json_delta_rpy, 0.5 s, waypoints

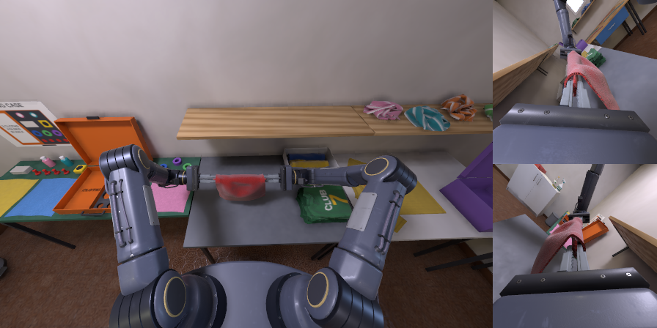R 511 -85 231, -1 100 -7, 60 6 80, 7. L 511 151 230, 1 -100 -7, -60 5 -80, 8. Base. Head 0 48. Camera 53 0 843, 67 0 -74, 0 -100 0

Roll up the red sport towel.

{"right": {"position": {"x": 2.2, "y": -1.1, "z": -1.8}, "rotation": {"roll": 0.0, "pitch": 5.1, "yaw": 0.0}, "grip": 0.04}, "left": {"position": {"x": 2.4, "y": 1.7, "z": -1.8}, "rotation": {"roll": 0.0, "pitch": 4.9, "yaw": 0.3}, "grip": 0.04}, "base": {"forward": 0.1, "left": -0.2, "turn_left": 0.0}, "head": {"pan": 0.1, "tilt": 0.0}}
